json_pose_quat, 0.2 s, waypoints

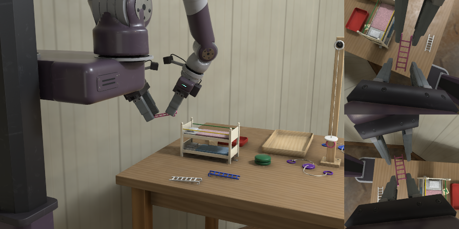R 458 -112 191, 1 49 -87, 97 21 13, 27. L 445 -43 171, 22 -44 -87, -97 -22 -14, 48. Base. Camera -738 -705 480, 87 43 -22, 44 -90 0
{"right": {"position": [0.458, -0.112, 0.191], "rotation": [0.153, -0.593, -0.764, -0.204], "gripper": 0.027}, "left": {"position": [0.445, -0.043, 0.171], "rotation": [0.101, 0.744, -0.618, 0.232], "gripper": 0.048}, "base": [0.000, 0.000, 0.000]}

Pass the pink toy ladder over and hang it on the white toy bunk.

{"right": {"rotation": [0.154, -0.594, -0.763, -0.205], "gripper": 0.022}, "left": {"position": [0.447, -0.046, 0.168], "rotation": [0.100, 0.744, -0.618, 0.234]}, "base": [0.000, 0.000, 0.001]}
